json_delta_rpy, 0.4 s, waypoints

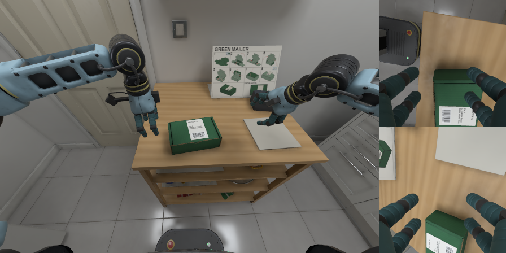R 504 -271 181, 49 13 -86, -83 -23 -50, 59, tips 19 -38 131, 19 37 131, -19 38 131, -19 -38 131. L 439 134 181, 1 -1 -100, 98 18 1, 59, tips 19 38 131, 19 -38 131, -19 -38 131, -19 38 131. Base. Head 0 47. Camera 133 -1 500, 68 0 -73, 0 -100 0

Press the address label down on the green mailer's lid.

{"right": {"position": {"x": -0.2, "y": 0.5, "z": 0.2}, "thumb": {"thumb_x": 0.0, "thumb_y": -0.3, "thumb_z": -0.4}, "index": {"index_x": 0.0, "index_y": 0.4, "index_z": 0.0}, "middle": {"middle_x": 0.0, "middle_y": 0.4, "middle_z": 0.0}, "ring": {"ring_x": 0.0, "ring_y": -0.4, "ring_z": 0.0}}, "left": {"position": {"x": -14.7, "y": 48.9, "z": 10.6}, "rotation": {"roll": 0.4, "pitch": 0.6, "yaw": 0.0}, "thumb": {"thumb_x": 0.0, "thumb_y": 0.2, "thumb_z": 0.0}, "index": {"index_x": 0.0, "index_y": -0.3, "index_z": 0.0}, "middle": {"middle_x": 0.0, "middle_y": -0.3, "middle_z": 0.0}, "ring": {"ring_x": 0.0, "ring_y": 0.3, "ring_z": 0.0}}, "head": {"pan": 0.1, "tilt": -0.1}}
